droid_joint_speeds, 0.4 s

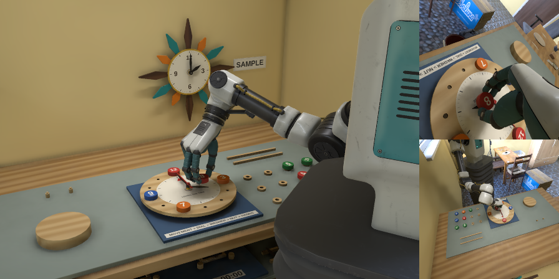R joints 25 25 86 60 -99 -67, 479 -291 86, 0 0 -100, 26 96 0, 27, tips 15 26 124, 24 68 126, 6 68 126, -10 42 56, -22 42 51. Torso joints 451. Base. Camera -30 601 590, 45 -82 -37, -88 -48 0

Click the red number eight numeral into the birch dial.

[0.33, -0.59, -0.35, -0.53, -0.16, -0.25, 0.88, 0.000, 0.000, 0.000, 0.000, 0.000, 0.000, 0.000, 0.000, 0.000, 0.000, 0.000, 0.000, 0.000, 0.000, 0.000, 0.000, 0.000, 0.000, 0.000]
